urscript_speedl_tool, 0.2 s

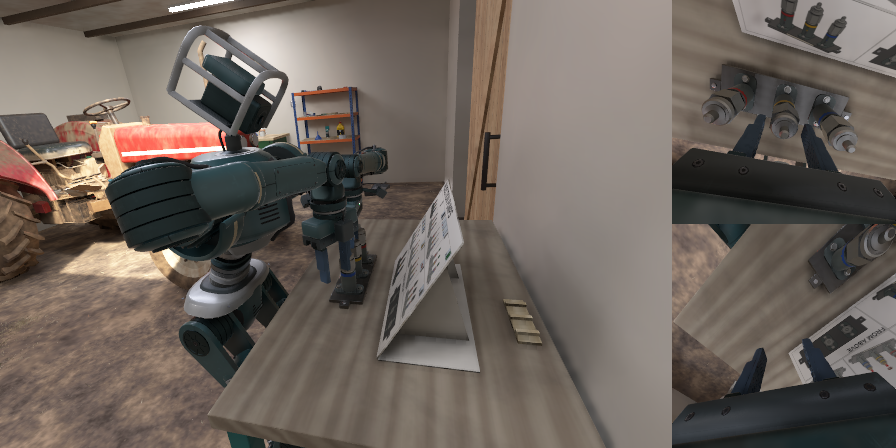R -29 323 587, 1 100 0, 67 0 74, 51. L 15 372 847, -1 100 0, -23 0 -97, 51. Base. Camera 495, -3 35 93, 100 9 0

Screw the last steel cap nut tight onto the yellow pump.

speedl(in_tool([0.000, 0.000, 0.000, 0.00, 0.00, 0.00]), a=5) # right
rq_move(137) # right
speedl(in_tool([0.007, -0.021, -0.216, 0.00, 0.00, 0.00]), a=5) # left
rq_move(137) # left
set_base([0.000, 0.000, 0.00])
